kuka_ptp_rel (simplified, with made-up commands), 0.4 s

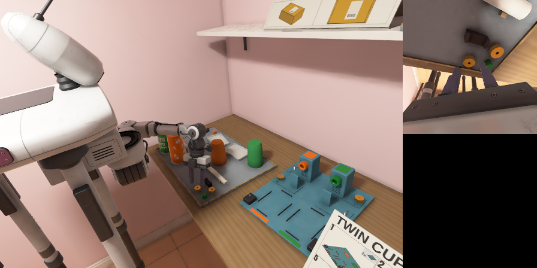R joints -84 86 90 141 -105 -93 89, 480 32 856, -25 -17 -95, 55 -84 1, 42. Torso joints 596. Base. Camera 202 -700 1508, 37 80 -48, 86 -48 -15

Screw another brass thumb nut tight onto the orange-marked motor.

PTP_REL {A1 -0.38, A2 -1.61, A3 3.81, A4 0.05, A5 3.76, A6 0.99, A7 0.23}
